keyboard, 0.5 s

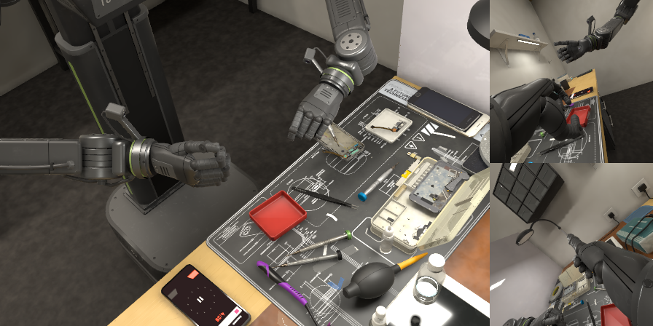R -87 533 513, 87 0 48, 48 0 -87, 0, tips 54 81 67, 19 49 74, 4 50 78, -10 47 74, -25 43 64. L 16 668 636, -50 80 -31, 32 51 80, 12, tips 14 -22 90, 14 -57 91, 5 -36 62, -8 -34 55, -18 -33 50. Base. Camera 763, -8 75 66, 99 11 0

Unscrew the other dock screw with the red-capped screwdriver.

R> d1 L> d61 f16 w101 i4 e33 l18 x1
